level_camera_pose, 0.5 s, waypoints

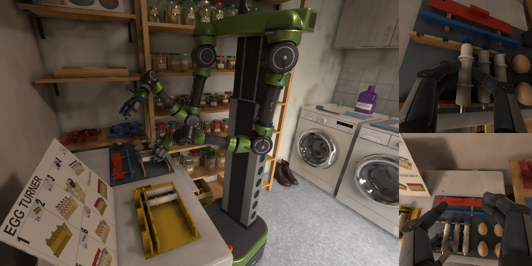R -364 280 921, -60 71 -37, -53 0 85, 65, tips 0 -42 145, 12 40 147, -12 40 147. L -229 493 876, -68 72 -11, -40 -24 89, 16, tips 0 18 145, 12 -16 146, -12 -16 147. Base. Camera 1388, 1 37 93, 100 -2 0
R409570480440571463447500585065t500500500i500500500m500500500 L443623469432572489460476589016t500500500i500500500m500500500 B500500500

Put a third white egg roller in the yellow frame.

Rt500499500 L448611451431572489461476589002t500484494i500510496m500513495 B500501500
